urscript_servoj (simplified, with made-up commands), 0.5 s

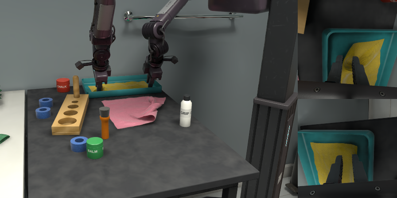R joints 71 -3 -123 72 -69 -36 121, 458 -42 43, 39 -30 -87, -70 52 -49, 17. L joints 74 30 -124 69 -16 -3 6, 599 146 42, 39 -30 -87, 69 -52 49, 17. Torso joints 876. Base. Camera -348 1125 487, 53 -77 -35, -82 -58 2
right: servoj([1.2322, -0.0558, -2.1547, 1.2649, -1.2052, -0.6262, 2.1194])
right: rq_move(215)
left: servoj([1.2895, 0.5223, -2.1707, 1.2118, -0.2794, -0.0554, 0.1081])
left: rq_move(215)
set_torso([0.876])
set_base([0.000, 0.000, 0.0000])

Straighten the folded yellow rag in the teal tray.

right: servoj([1.3347, -0.0181, -2.1105, 1.4180, -1.1958, -0.5265, 1.9195])
right: rq_move(148)
left: servoj([1.3768, 0.7081, -2.1107, 1.5577, -0.5009, -0.3178, 0.3720])
left: rq_move(147)
set_torso([0.874])
